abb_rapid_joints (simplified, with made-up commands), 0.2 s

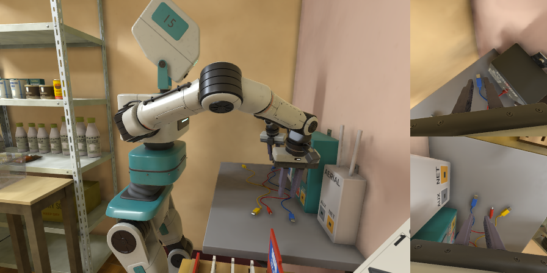R joints 113 29 -125 82 -53 62 -55, 533 -135 90, -1 25 -97, -100 -3 1, 28. L joints 108 37 -125 80 86 -73 102, 592 351 60, 19 32 -93, 86 -50 0, 28. Torso joints 366. Base. Camera 332 -804 416, -12 97 -20, 99 12 1
T_ROB_R: MoveAbsJ [113.1,29.3,-125.3,81.7,-52.7,62.5,-54.6], v10, fine, tool0;
T_ROB_R: g_MoveTo 28.1;
T_ROB_L: MoveAbsJ [107.7,37.1,-125.1,79.7,86.3,-72.7,102.0], v10, fine, tool0;
T_ROB_L: g_MoveTo 28.3;
Set_torso [366.2];
Set_base [0.0,0.0,0.0];

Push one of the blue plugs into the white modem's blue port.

T_ROB_R: MoveAbsJ [109.6,30.3,-125.6,79.9,-54.5,58.5,-50.3], v200, fine, tool0;
T_ROB_L: MoveAbsJ [107.7,37.1,-125.1,79.8,86.3,-72.7,102.0], v10, fine, tool0;
Set_base [-0.2,0.0,0.0];
